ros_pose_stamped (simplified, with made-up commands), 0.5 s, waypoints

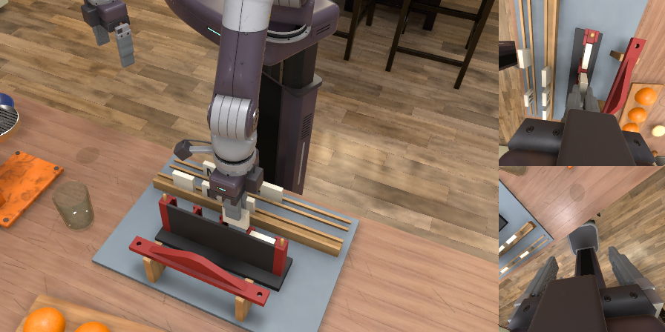R 349 -28 258, 0 0 -100, 0 -100 0, 94. L 388 429 174, 0 1 -100, 91 42 0, 11. Base. Camera 738 855 892, -45 -50 -74, -76 66 1
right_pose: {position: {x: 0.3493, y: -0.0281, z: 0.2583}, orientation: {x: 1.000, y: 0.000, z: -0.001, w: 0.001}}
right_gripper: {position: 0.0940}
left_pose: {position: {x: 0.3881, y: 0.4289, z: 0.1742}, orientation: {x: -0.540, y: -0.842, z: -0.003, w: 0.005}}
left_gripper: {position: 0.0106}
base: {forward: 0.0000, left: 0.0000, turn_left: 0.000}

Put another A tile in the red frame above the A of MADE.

right_pose: {position: {x: 0.3494, y: -0.0281, z: 0.2582}, orientation: {x: 1.000, y: 0.000, z: -0.001, w: 0.001}}
left_pose: {position: {x: 0.3885, y: 0.4288, z: 0.1591}, orientation: {x: -0.540, y: -0.842, z: 0.002, w: 0.002}}
left_gripper: {position: 0.0000}
